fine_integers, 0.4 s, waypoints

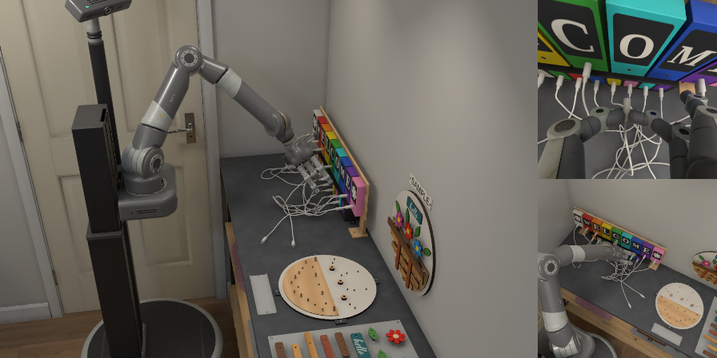R 708 68 983, 55 -6 -83, 5 -99 10, 4, tips 0 -16 159, 30 94 176, 0 11 161, -30 95 176. Base. Camera 215 -1890 2144, 13 85 -50, 99 -16 -1
70784,6769,98338,29263,1176,8772,368,0,-1581,15871,3034,9432,17615,0,1117,16097,-3034,9475,17603,0,0,0

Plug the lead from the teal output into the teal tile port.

73791,7083,97827,29152,600,8680,5,0,219,14521,3034,9403,17627,0,-1583,14197,-3034,9445,17616,-3,0,2
